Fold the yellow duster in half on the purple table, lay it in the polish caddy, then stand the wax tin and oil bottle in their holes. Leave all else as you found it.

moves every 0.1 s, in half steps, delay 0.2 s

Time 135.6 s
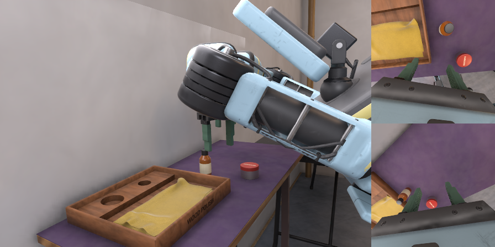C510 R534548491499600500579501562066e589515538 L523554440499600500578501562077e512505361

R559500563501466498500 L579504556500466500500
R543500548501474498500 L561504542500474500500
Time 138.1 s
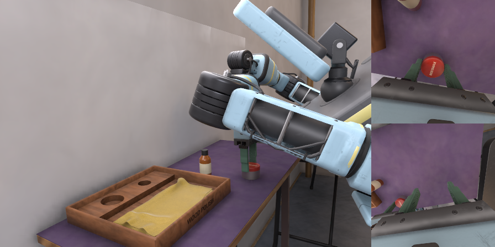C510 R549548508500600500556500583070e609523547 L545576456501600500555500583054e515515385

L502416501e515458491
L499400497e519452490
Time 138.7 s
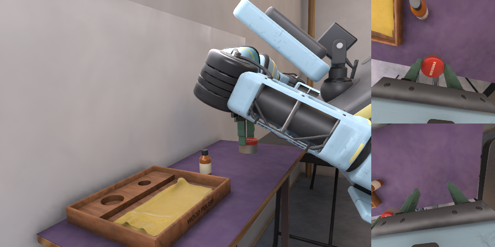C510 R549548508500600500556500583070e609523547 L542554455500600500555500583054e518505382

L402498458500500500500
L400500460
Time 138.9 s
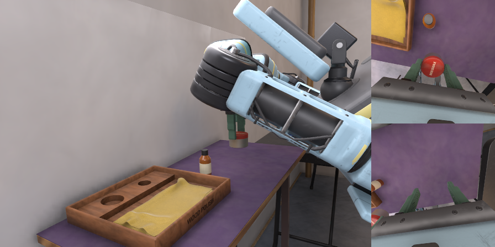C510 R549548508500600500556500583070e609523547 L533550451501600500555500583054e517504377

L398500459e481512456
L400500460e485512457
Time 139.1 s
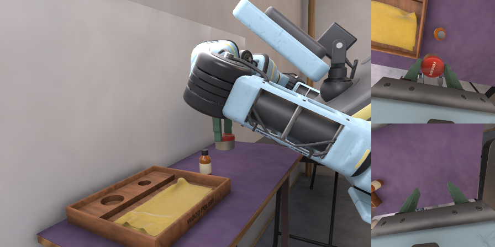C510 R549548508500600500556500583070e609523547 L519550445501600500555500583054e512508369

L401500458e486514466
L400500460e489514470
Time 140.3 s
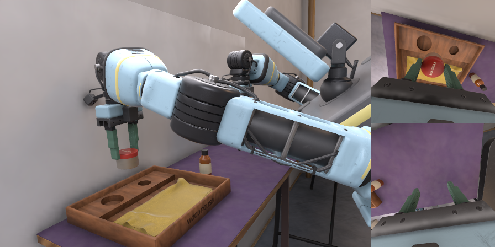C510 R549548508500600500556500583070e609523547 L457550419501600500555499583054e507516363

L477546493
L492552499e490520481
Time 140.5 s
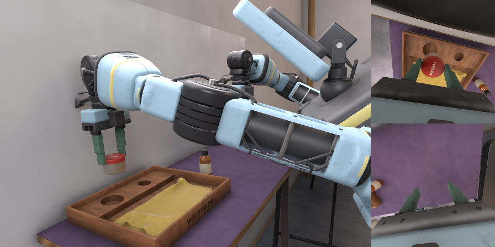C510 R549548508500600500556500583070e609523547 L451553417501600500555500583054e508518368

L499550502e489518478
L499548502e493520480
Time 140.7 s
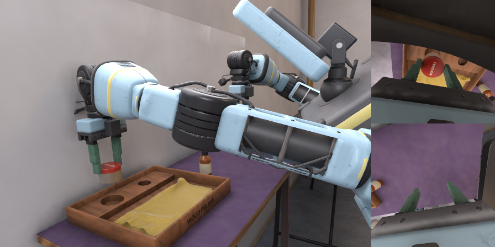C510 R549548508500600500556500583070e609523547 L449558416500600500555500583054e507520368

L499532502
L500512500
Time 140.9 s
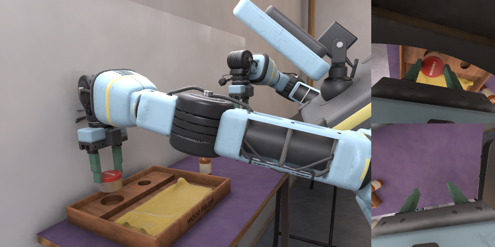C510 R549548508500600500556500583070e609523547 L449564416500600500555500583054e506522365

hold
hold
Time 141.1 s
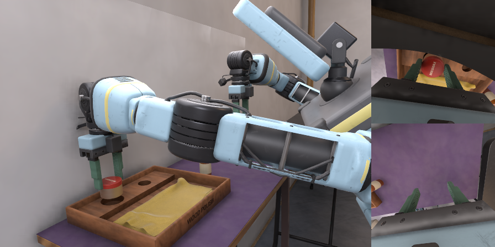C510 R549548508500600500556500583070e609523547 L449567416500600500555500583054e505524364

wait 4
L501508498
L501516498
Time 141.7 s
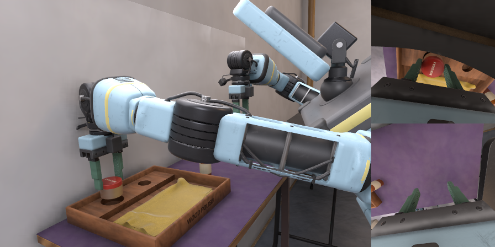C510 R549548508500600500556500583070e609523547 L449567416500600500555500583054e505524364

L499518497
L499516497
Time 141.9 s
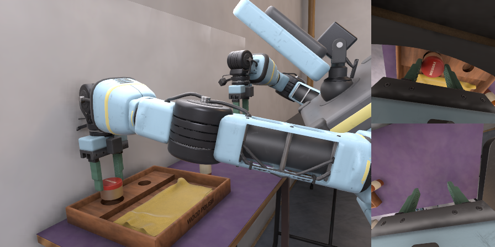C510 R549548508500600500556500583070e609523547 L449568416500600500555500583054e505524364

L501516498
L500516500
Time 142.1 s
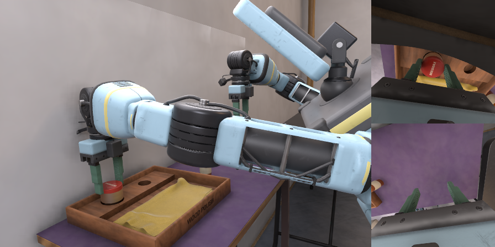C510 R549548508500600500556500583070e609523547 L449570416500600500555500583054e504526363

L500516500
L500514500
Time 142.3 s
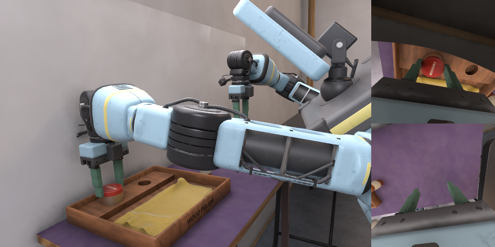C510 R549548508500600500556500583070e609523547 L449572416500600500555500583054e504526362

L500508500
hold
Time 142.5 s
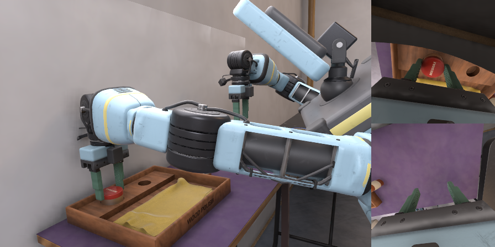C510 R549548508500600500556500583070e609523547 L449574416500600500555500583054e504527362

hold
L500502500500500500518
hold
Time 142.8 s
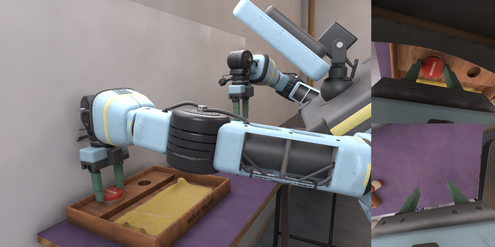C510 R549548508500600500556500583070e609523547 L449574416500600500555500583054e504528361

hold
hold
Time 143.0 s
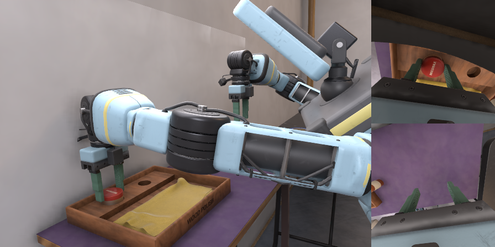C510 R549548508500600500556500583070e609523547 L449574416500600500555500583062e504528361

L500486500
L500462500
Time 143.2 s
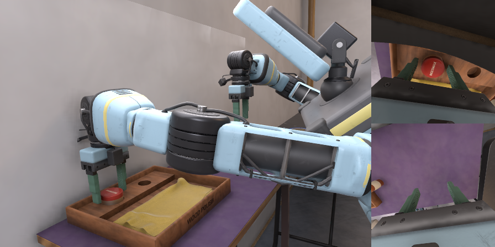C510 R549548508500600500556500583070e609523547 L449574416500600500555500583072e504528361

L510442506500504500500
L527434518500512500500
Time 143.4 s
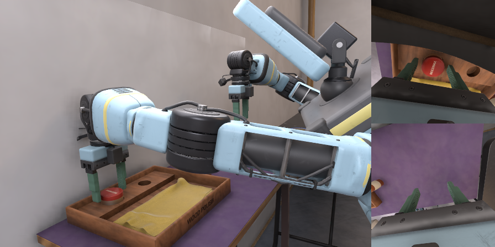C510 R549548508500600500556500583070e609523547 L449572415500600500555500583072e504528362

L549446533500520500500e508466501
L569468547500528500500e508474490
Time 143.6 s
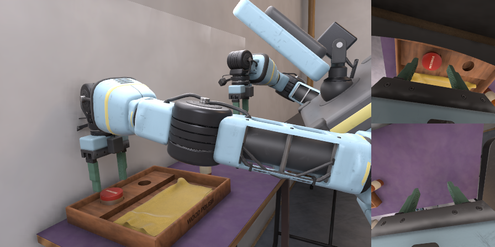C510 R549548508500600500556500583070e609523547 L450565417500600500557500582072e505525363

L583482555500534500500e506484491
L589486557500536500500e506484502
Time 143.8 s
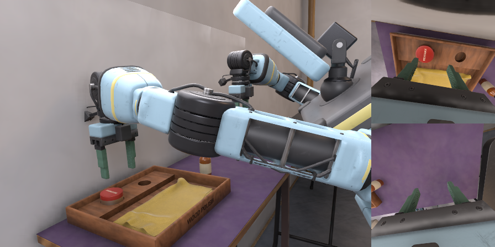C510 R549548508500600500556500583070e609523547 L456560421500600500564500577072e505521363

L586486559500536500500
L586486559501536498500
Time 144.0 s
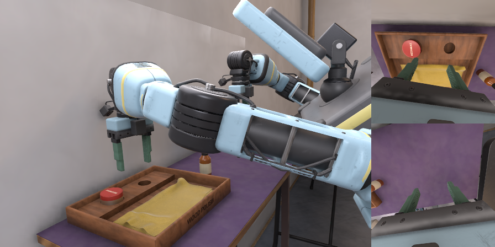C510 R549548508500600500556500583070e609523547 L466559427499600500574501567072e506519362

L586486559501536498500
L587488557500536500500
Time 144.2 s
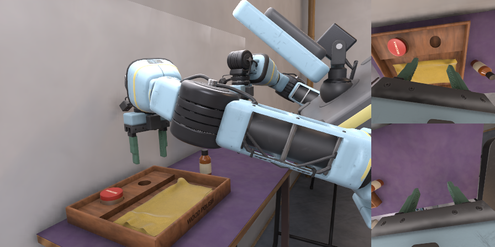C510 R549548508500600500556500583070e609523547 L476557434499600500583501556072e507517363

L588488559500536500497e516484541
L586486559501536498500e520482542
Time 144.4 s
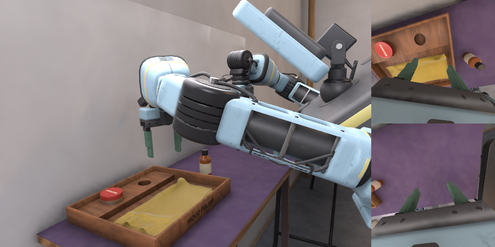C510 R549548508500600500556500583070e609523547 L485556440499600500590500545072e508517366

L585488556501536498500
L577492550500536500500
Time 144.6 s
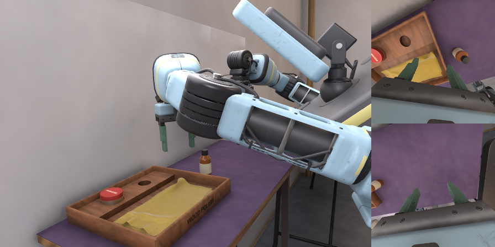C510 R549548508500600500556500583070e609523547 L495554447499600500595501532069e509515371

L561500542500528500500
L541514527500514500500
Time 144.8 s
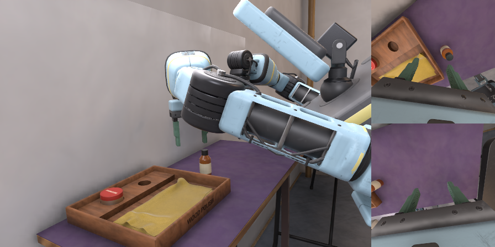C510 R549548508500600500556500583070e609523547 L504553453500600500598500519069e511514375

L521518513501506498500
L507510505
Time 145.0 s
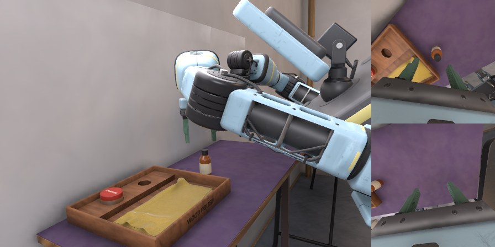C510 R549548508500600500556500583070e609523547 L510553457500600500600500509069e513514380

hold
hold
